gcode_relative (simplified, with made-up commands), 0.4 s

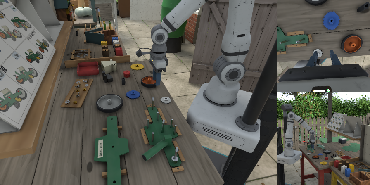R 351 156 105, 0 0 -100, 67 -74 0, 42. Base. Camera 41 865 568, 41 -71 -57, -87 -50 0

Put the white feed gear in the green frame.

G91 G1 X0.3 Y0.3 Z0.2
M100 (base) -9.7 0.0 0.0
